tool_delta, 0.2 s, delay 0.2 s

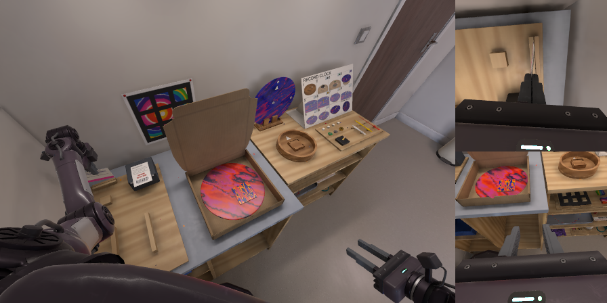R 368 577 135, -38 58 72, 88 0 47, 38. L -557 639 445, -6 100 3, -29 -5 95, 0. Base. Head 17 49. Camera 1579, 0 75 66, 100 0 0

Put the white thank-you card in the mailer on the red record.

R499500499500500500500 L453444482496512568500
